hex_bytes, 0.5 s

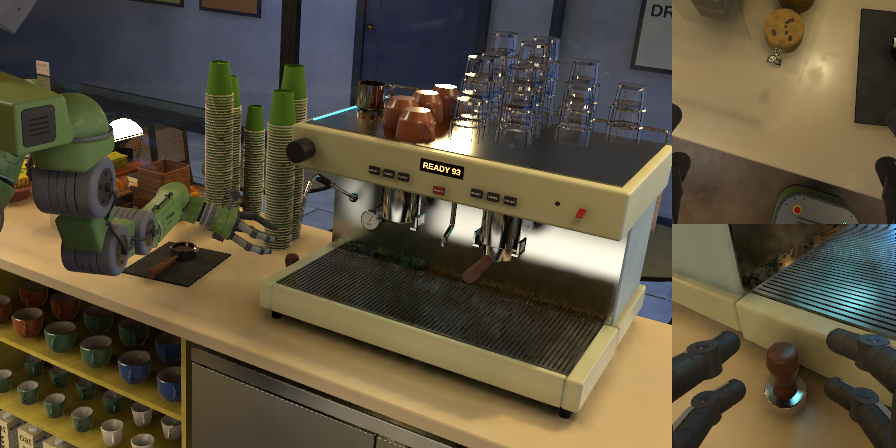R -123 764 1933, 93 36 5, 5 2 -100, 55, tips 18 -35 146, 18 35 146, -18 35 146, -18 -35 146. L -653 647 1983, 13 88 45, 96 0 -28, 126, tips 18 74 147, 18 -74 147, -18 -74 147, -18 74 147. Camera 901, 2 35 94, 100 -6 0

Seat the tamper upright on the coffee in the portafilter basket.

80B7F082182480A7B9905800800800800800800800800800800800800800800800800800800000800800800800800800800800800800800800
